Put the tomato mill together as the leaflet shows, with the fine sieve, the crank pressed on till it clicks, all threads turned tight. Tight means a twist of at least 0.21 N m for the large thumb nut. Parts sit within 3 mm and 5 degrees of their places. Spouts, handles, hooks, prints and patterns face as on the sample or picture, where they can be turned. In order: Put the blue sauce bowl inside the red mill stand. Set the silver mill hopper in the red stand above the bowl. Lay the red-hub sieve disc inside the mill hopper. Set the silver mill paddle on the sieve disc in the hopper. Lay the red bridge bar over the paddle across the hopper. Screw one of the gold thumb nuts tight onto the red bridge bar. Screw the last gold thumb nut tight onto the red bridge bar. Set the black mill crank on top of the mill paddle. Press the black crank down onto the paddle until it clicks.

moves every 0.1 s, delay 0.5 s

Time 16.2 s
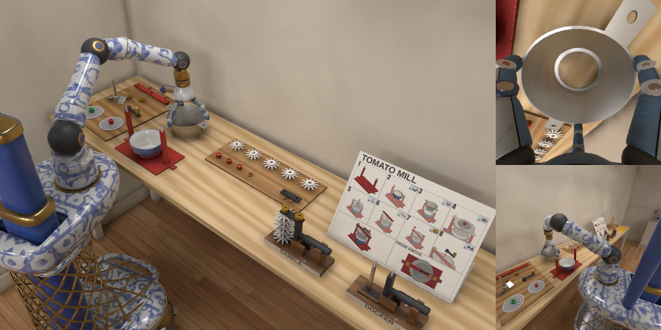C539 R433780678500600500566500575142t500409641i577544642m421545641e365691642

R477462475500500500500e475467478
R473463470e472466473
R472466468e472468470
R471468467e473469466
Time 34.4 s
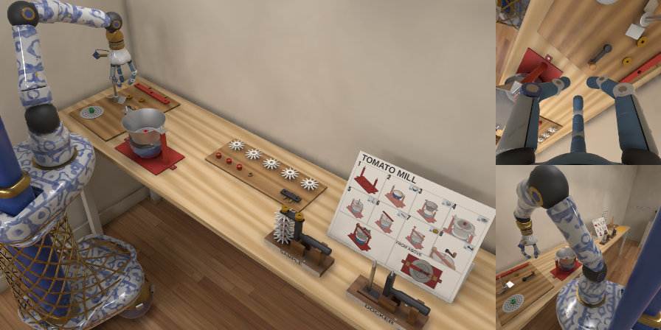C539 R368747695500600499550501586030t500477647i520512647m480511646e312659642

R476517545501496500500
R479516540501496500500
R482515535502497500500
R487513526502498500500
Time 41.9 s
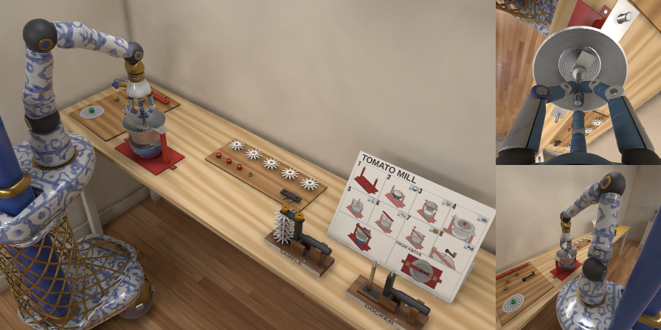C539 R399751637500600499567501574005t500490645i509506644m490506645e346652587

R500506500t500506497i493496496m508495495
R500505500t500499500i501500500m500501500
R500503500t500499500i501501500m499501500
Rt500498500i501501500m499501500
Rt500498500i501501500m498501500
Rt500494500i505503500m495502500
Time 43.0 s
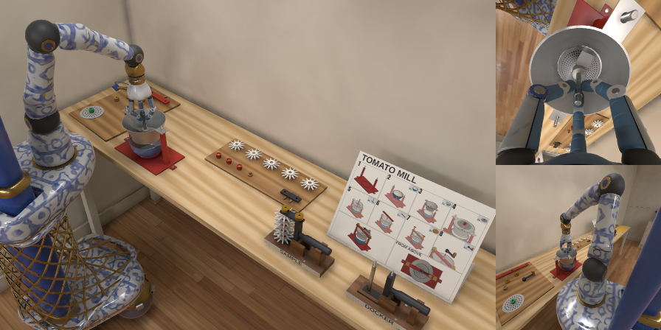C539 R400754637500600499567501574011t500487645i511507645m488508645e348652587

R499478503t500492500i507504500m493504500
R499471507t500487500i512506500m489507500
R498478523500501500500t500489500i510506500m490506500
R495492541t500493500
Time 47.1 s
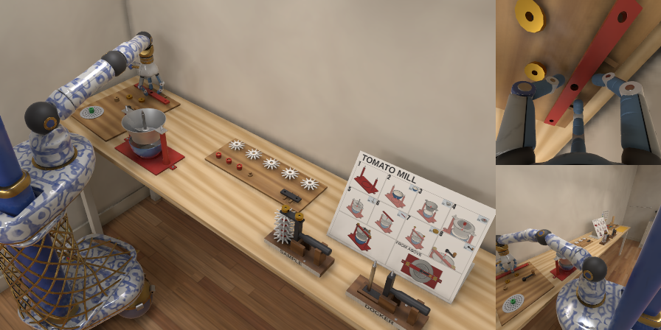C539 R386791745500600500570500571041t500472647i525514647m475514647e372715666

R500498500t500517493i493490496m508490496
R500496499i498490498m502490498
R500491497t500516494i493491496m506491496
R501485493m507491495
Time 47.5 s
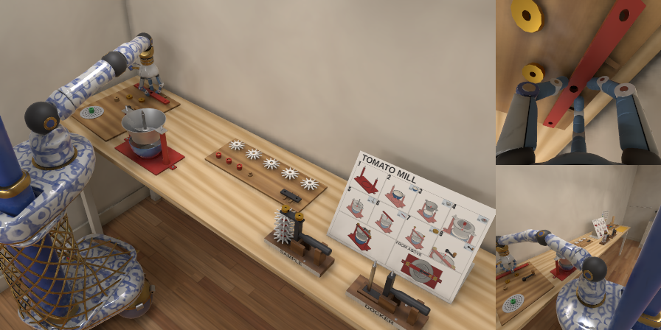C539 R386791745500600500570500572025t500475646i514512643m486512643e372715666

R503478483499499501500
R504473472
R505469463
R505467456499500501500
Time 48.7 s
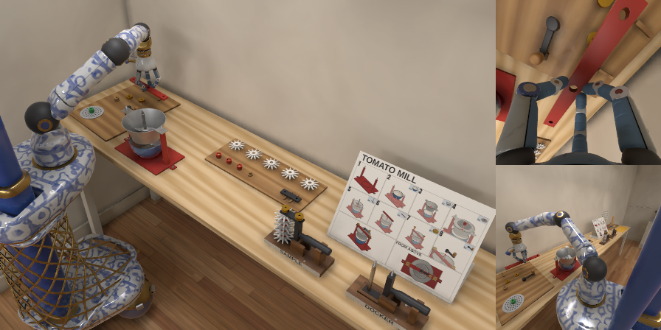C539 R390766714499600499568502573020t500474646i509511642m491511642e384687635

R507476449e485477458
R507477448498500501500i497490496m504490496
R507478447498499502500
R507481447498499502500
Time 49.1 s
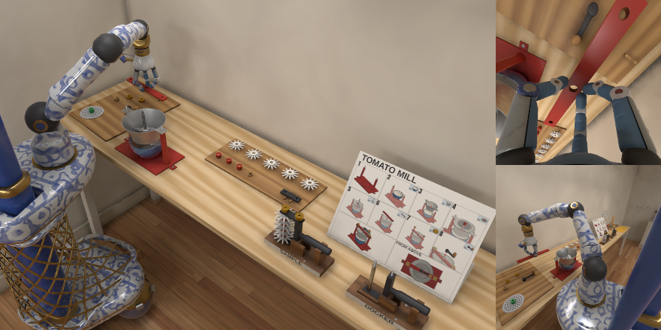C539 R393756695498600498568503573020t500474646i509511642m491511642e384678620

R508484446
R507487447498499501500
R507494451
R506500457
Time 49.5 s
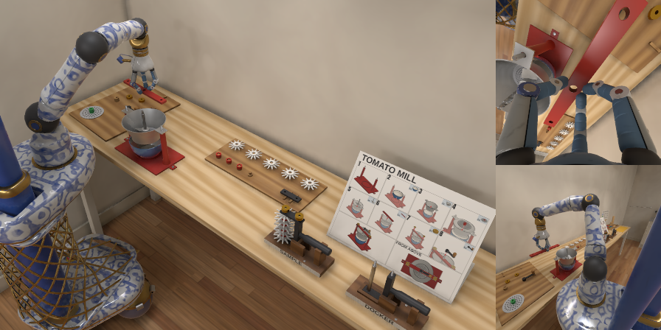C539 R396745671497600496567505574020t500474646i509511642m491511642e376666597

R504504468499500501500
R502505480
R502503491499500501500
Ri497489496m503489496
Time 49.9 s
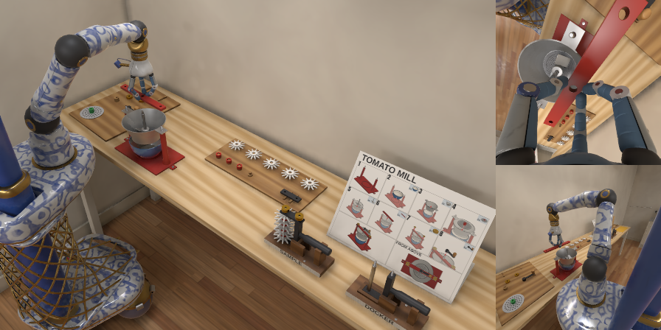C539 R399740651496600495566506575020t500474646i509511642m491511642e368662584

hold
hold
hold
hold
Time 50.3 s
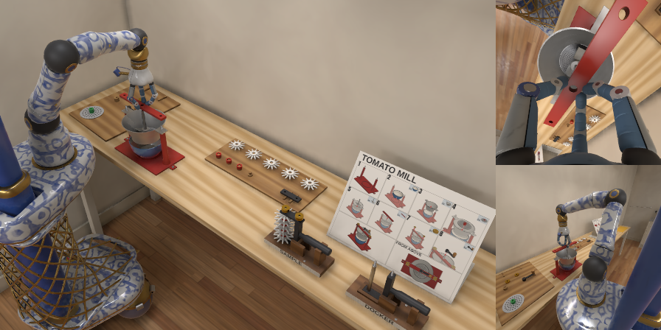C539 R401742639495600494566507575020t500474646i509511642m491511642e363662574

hold
R499502500498500499500
R498505499496500499500
R498508499
R499509499498500499500i498489496m503489496
R500510500e506503501
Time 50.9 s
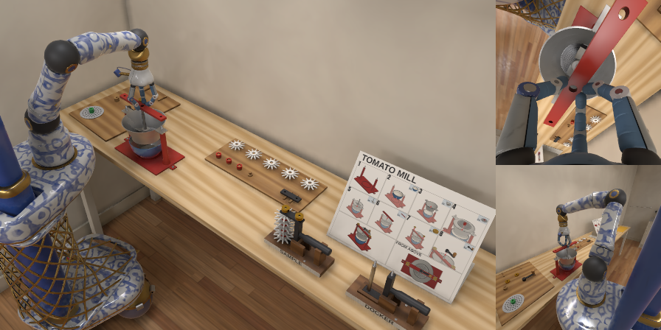C539 R401742639495600494566508575020t500474647i509510642m491510642e364662574

R500510501
R500510500
R499508500
R499507501
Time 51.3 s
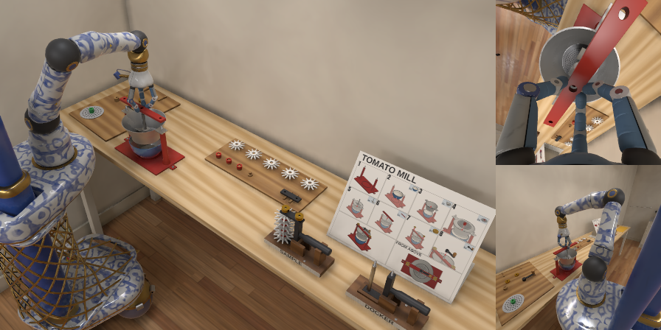C539 R400745638496599490566510574020t500474647i509510642m491510642e364662576

R500506500
R500504500t500517493i499489497m502489496
R500501500
hold
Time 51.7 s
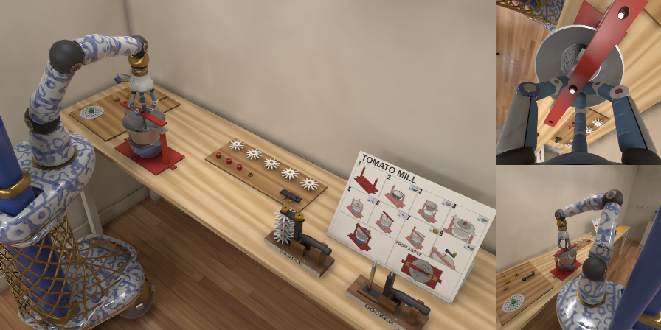C539 R400750639497599489566510574020t500474647i509510642m491510642e366663577

hold
hold
R500503500
R500508500t500513495i498495498m503495498
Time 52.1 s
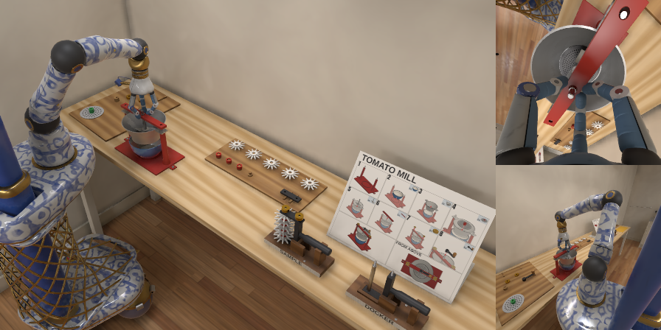C539 R400752639496599489566510574020t500474647i509510642m491510642e367664577

R500510500t500505498i500497499m500497499
R499508500t500499500i501500500m499500500
R499504500t500498500i501500500m499500500
Rt500498500i502501500m498501500
Rt500498499i503501500m497501500
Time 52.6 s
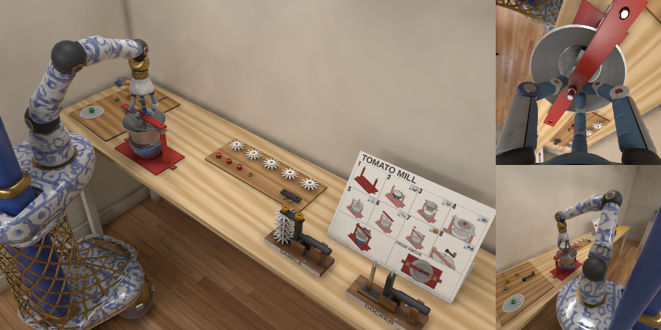C539 R400753639497599489566510574020t500474647i509510642m491510642e368664577

Rt500495500i509504502m491504502
Rt500493500i516506503m485505503
Rt500496500i515505503m485504503
R500500500t500499500i511503503m489503503
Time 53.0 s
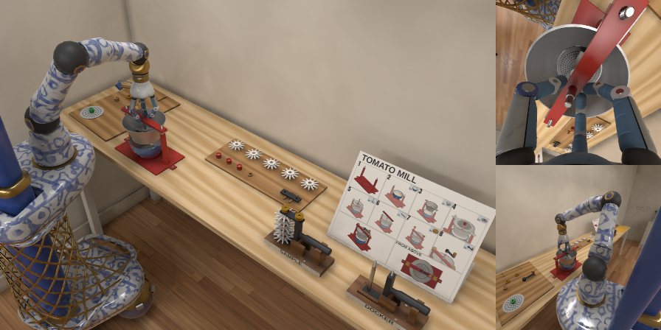C539 R400756639497599489566510574023t500471647i510511642m490511642e369664577

Ri506501502m494501502
R500494500m497501501
R500487500m498500500
R500476501i501500500
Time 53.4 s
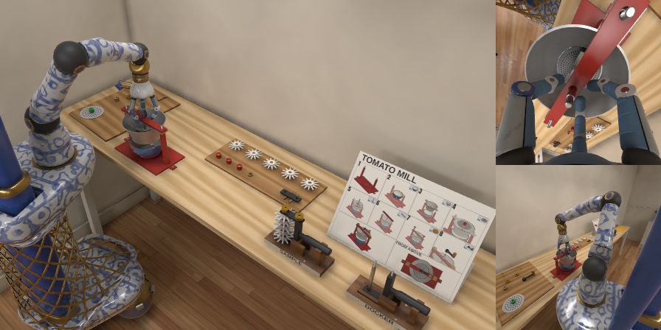C539 R400756639497599489566510574044t500465647i523516645m478515645e369664577

R500467503t500502500i499499500m501499500
R496469516i498498500m502499500
R491477533501501500500t500506498i492495498m508496498
R488492546t500503500i498499500m502499500
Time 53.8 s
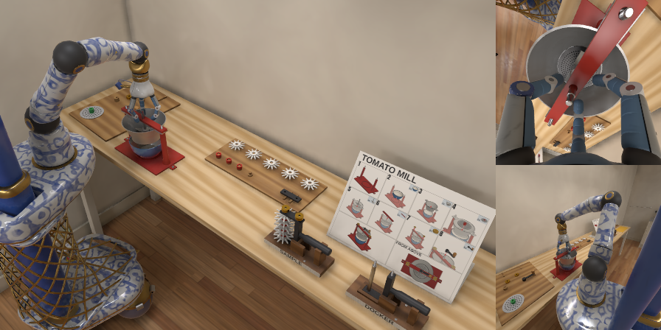C539 R400753639497599489566510574050t500466647i528517646m472517646e367664577

R487505551502500500500t500505499i495497499m505497499
R487513552t500499501i502501501m498501501
R486517551503500499500
R486520551t500498501
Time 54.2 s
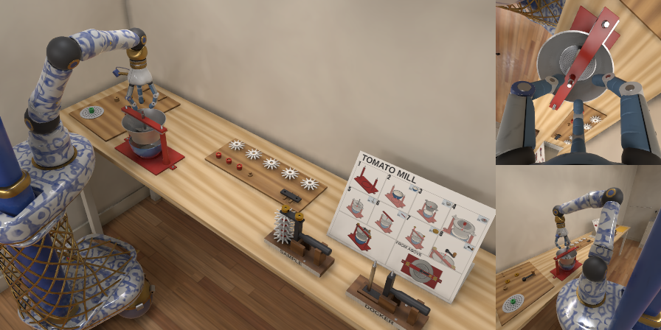C539 R398741646497599490566510574046t500468646i526515646m473515646e365661581

R486522550503500499500
R487523550
R487524549503499499500
R487526548
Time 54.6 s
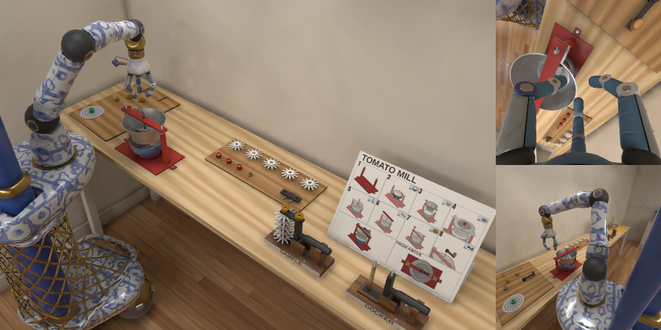C539 R392745667497600492567508574041t500471646i524514646m475514646e372663597

R487527547503500499500
R488528547503500499500
R488529546503500499500
R488531546503500499500
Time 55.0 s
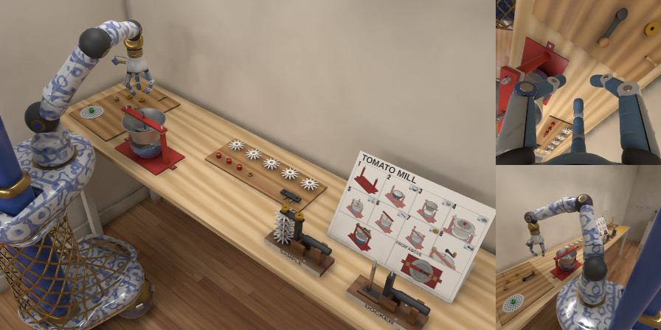C539 R387754686498600493567507574044t500470647i525515646m474515646e378669610

R488531545503500499500
R490530540
R492528534502500499500
R494522525503500499500e498523520
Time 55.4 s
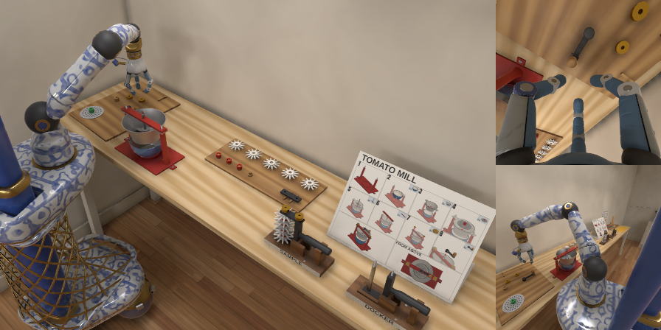C539 R381767709499600496566504575044t500470647i525515646m474515646e381681633

R496515517e502520511
R498508509e503513505
hold
hold
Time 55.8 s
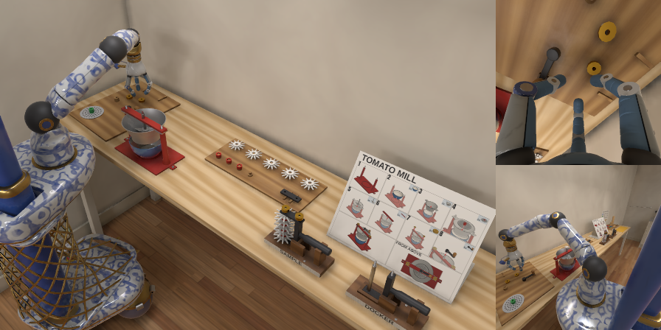C539 R376780726499600497567502575044t500470647i525515646m474515646e379694649

hold
hold
R501504500
R502509499
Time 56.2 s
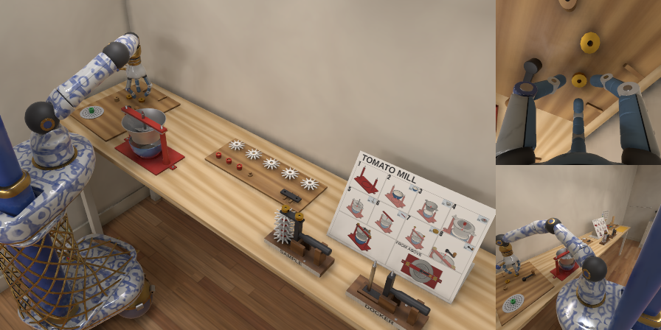C539 R375784731500600499567501575044t500470647i525515646m474515646e380700652

R502513499
R502515499t500503500i498499500m502499500
R501514500t500509500i493496500m507496500
R500511500t500512500i490494500m510494500
R499506500t500503499i497498499m502498499
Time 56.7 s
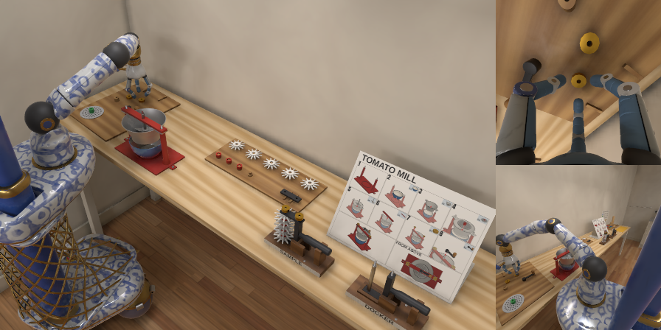C539 R375785731500600500567500575044t500470647i525515646m474515646e380700652

Rt500507497i491495496m509495496
Rt500503499i498499499m502499499
Rt500509498i491495497m509495497
Rt500513495i485491493m515491493
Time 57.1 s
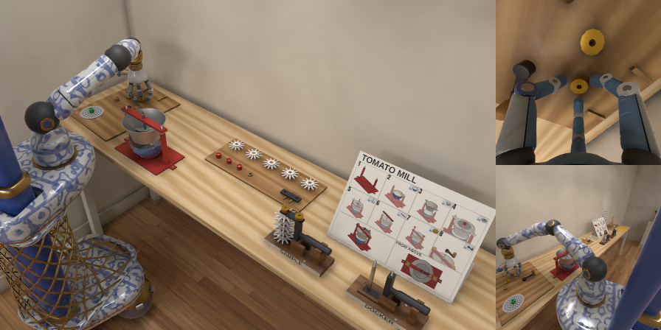C539 R376791730500600500567500575035t500475647i522513647m477513646e381703653

R500498500t500515493i481488490m519489490
R501496500
R501491498500499500500
R502486495500498500500
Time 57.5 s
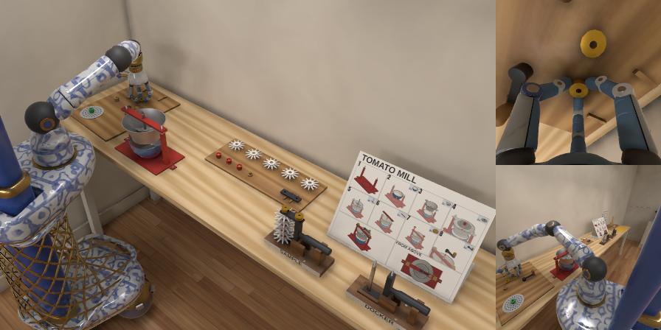C539 R376793730500600500567500575026t500480646i518511646m481511645e381704653

R504480488500496500500
R507474481500495500500
R510470472499493500500
R514468465499491500500
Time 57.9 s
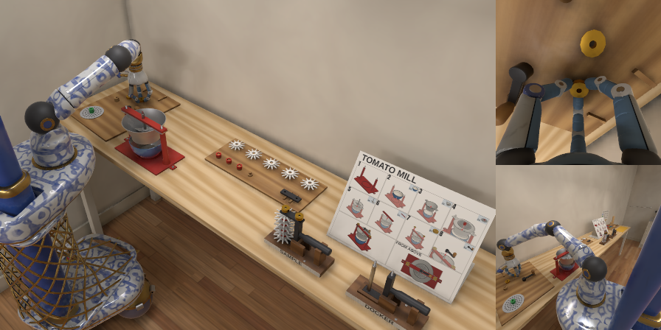C539 R376792730500600500567500575023t500481646i517510646m483510645e381703653

R516468461499490500500
R516470458499490501500
R516472457499490501500
R517472457499490500500
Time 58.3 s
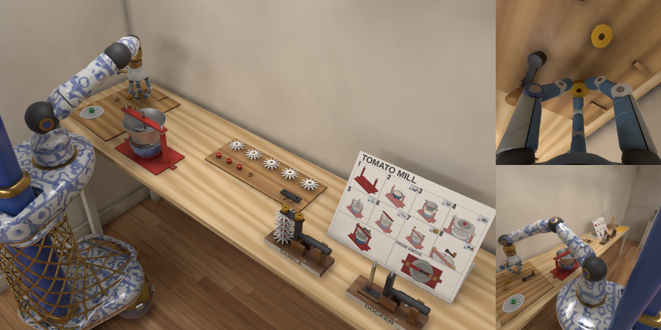C539 R378784726500600500563500578023t500481646i517510646m483510645e383697648

R517473456499490500500i481490489m518491491
R517474455499491501500
R517475455499491501500
R518476455499490500500
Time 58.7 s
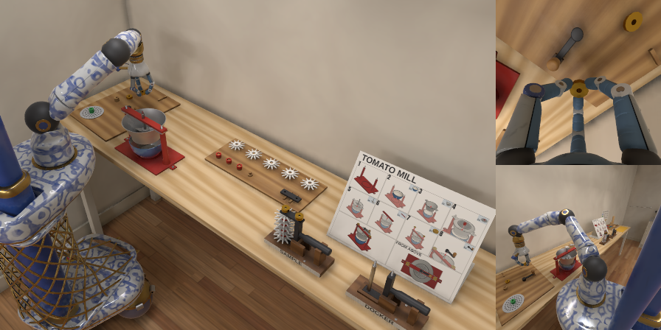C539 R385769707500600500549500587023t500481646i517510646m483510645e387684626

R518478454499490500500
R518479453499490501500
R518480453499490501500
R519481453499490500500e492500459
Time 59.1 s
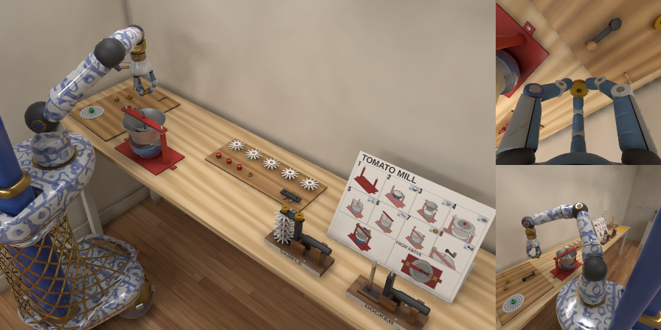C539 R392757689500600500537500593023t500482646i517510646m483510646e386676607

R519483452499490500500e492503460
R520484452499490500500e491505461
R519487451499491500500e490507463
R519490451499491500500i482489490m519492491
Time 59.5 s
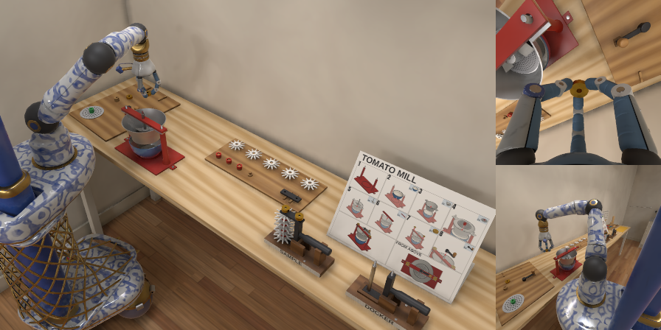C539 R400748669500600500522500598023t500482646i517510646m483510646e382673588

R519496451499490500500
R519501452499490500500
R516508459499492501500
R513512468499493500500
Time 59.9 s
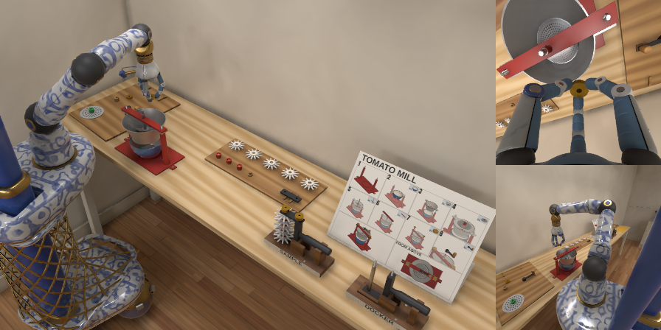C539 R407741651500600500509500600023t500482646i517510646m483510646e379674575

R509512478499495500500
R506510486499497500500
R503505494
hold
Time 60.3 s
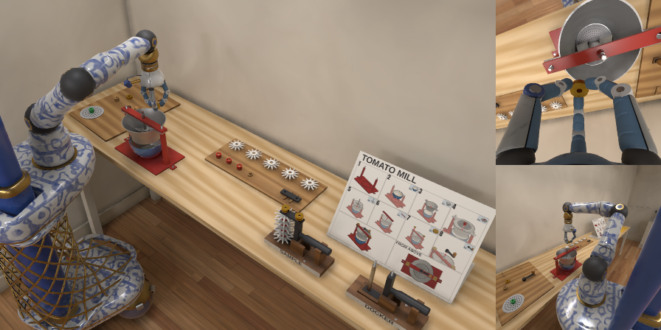C539 R415739630500600500495500600023t500482646i517510646m483510646e375678560

hold
hold
R500500500
Ri480490489m518491490
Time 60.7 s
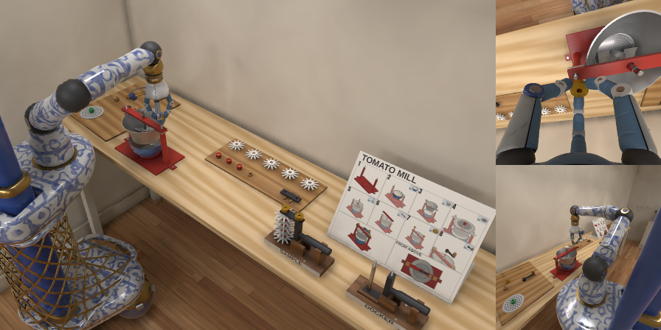C539 R419744620500600499487500599023t500482646i517510646m483510646e373683553

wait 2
R500505499e502506496
R499509498
R499510498
R500509498
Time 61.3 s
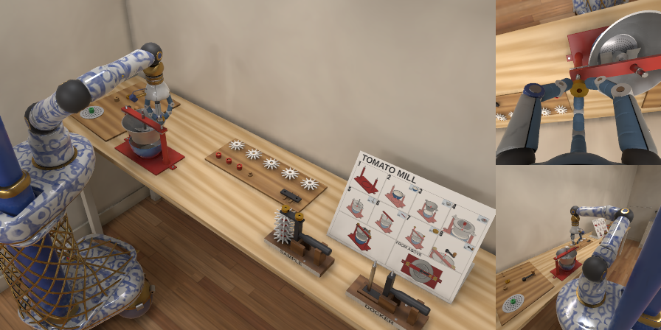C539 R419745619500600499487501599023t500482646i517510646m483510646e373683553

R500509499
R500508500
R500504500501505500500
R500501500501513500500
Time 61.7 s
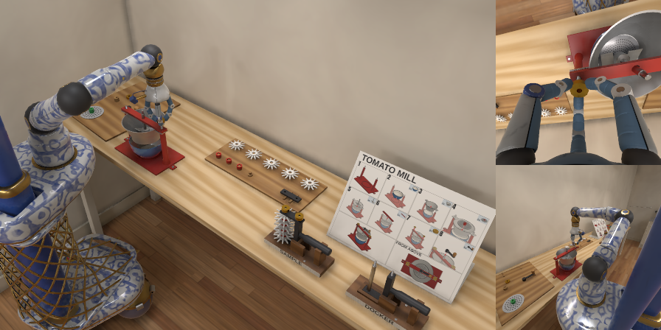C539 R419747619500600499487501599023t500482646i517510646m483510646e374685552

R499500500500523500500i481491490
R500500500500533500500
R500501500500541499500e491484508
R500501500500547499500
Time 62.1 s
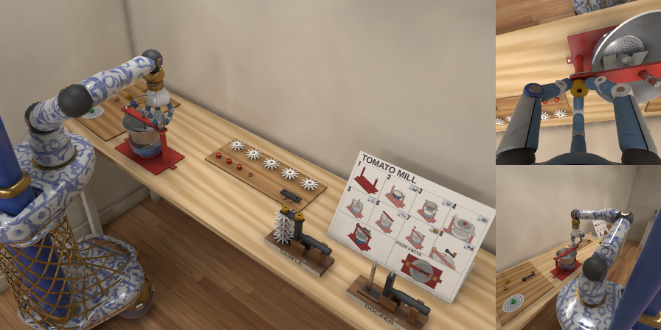C539 R419751618500600499488501599023t500481646i517510646m483510646e374686551

R500500500500550500500
R500500500501549500500
R501501500501544499500e490484512
R501500499500538499500
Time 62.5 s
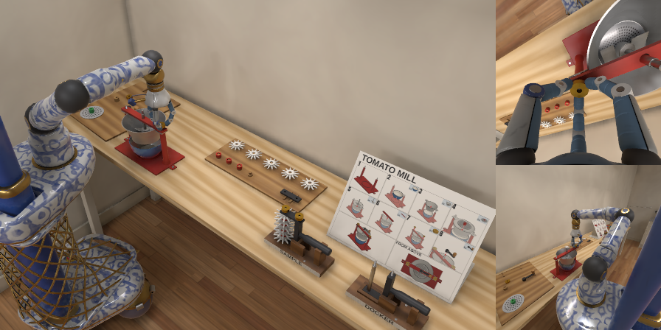C539 R419751618500600500527500596023t500482646i517510646m484511646e371680554

R501500499500528500500
R501500499500518500500t501513494i479492489
R501500499500509500500
hold
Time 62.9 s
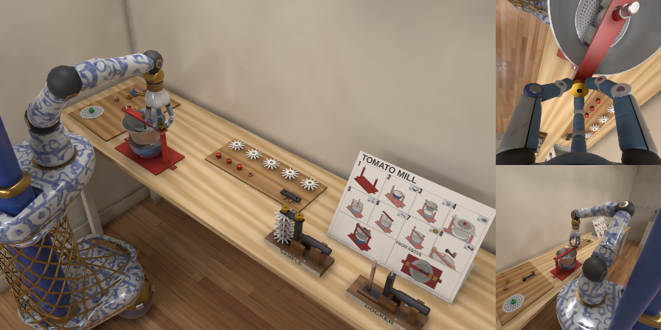C539 R419751619500600500579500562023t500482646i518510646m484511646e367673558

hold
hold
hold
R501501499500503500500t500507497i489496495m509495496
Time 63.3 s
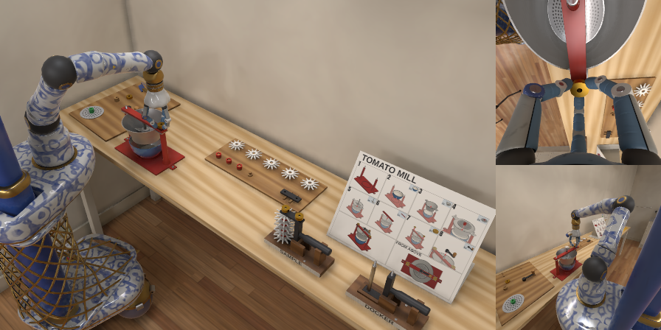C539 R419751619500600500598500521023t500482646i518510646m484511645e364668563

R501501499500506500500t500500499i499500500m501500500
R503500500t500499500i501500500m499500500
R504501501t500499500i501501500m498501500
R506501505t500499500i501502500m498501500
R506501510t500499499i502502500m497502500
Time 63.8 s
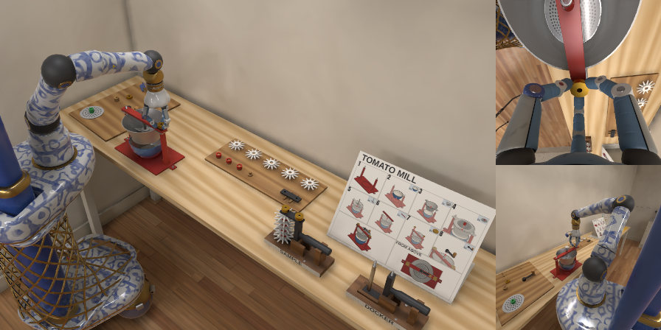C539 R419751619500600500598500520023t500482646i518510646m484511645e364668563

R499500515t500496499i504503500m495503500
R489500515i504503500m495502500
R480500505500500500500t500496500m495502501
R476500492t500498500m499497500e482494490
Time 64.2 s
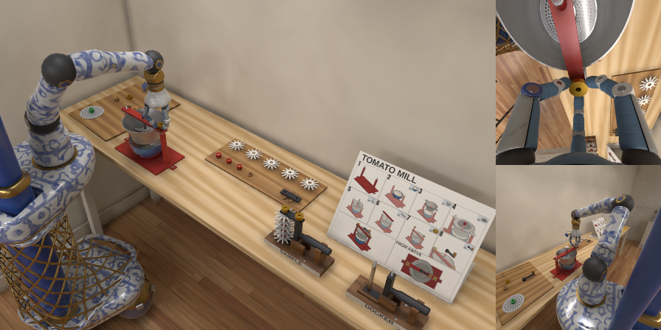C539 R420751619500600500599500514027t500478647i520510646m483511646e364668563

R483500478m504493499e481498483
R496500471m507486498e487502482
R514500476m505491498e500507488
R526500486m501496499e512510496
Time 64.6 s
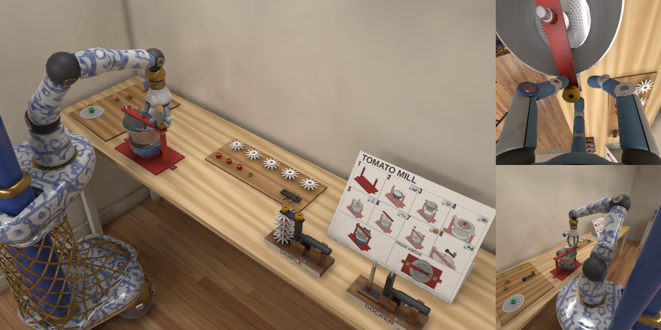C539 R419751624500600499599500514039t500473646i523513646m476517647e366667566

R530500499m499499501e521510505
R529501511i485509500m499501501e525509512
R516500523i486503498e521505516
R500500530i496500500
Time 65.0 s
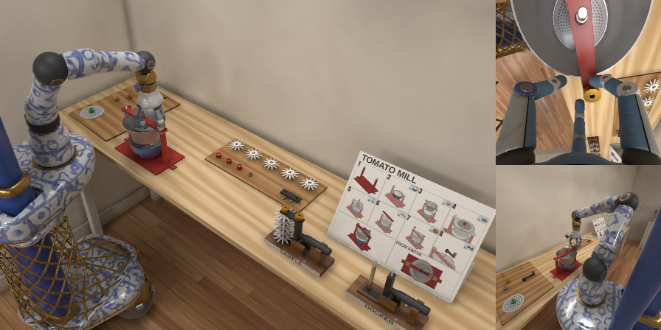C539 R413751616500600500599500514042t500471646i525514646m475517647e359666561

R487500530t500509499i500499500
R478501519t500512498i502499500
R472499499
R473499485t500501500
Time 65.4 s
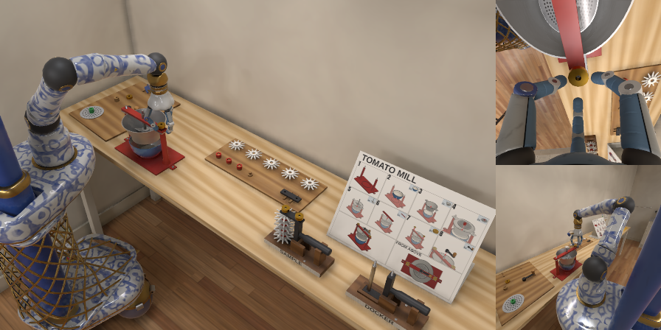C539 R425751616499600499599501514044t500468647i525515647m475514647e368670563

R483500475t500499500m502492498
R495500470m505483497
R513500475t500499500m506488497e500508486
R526500485m501496500e513512494
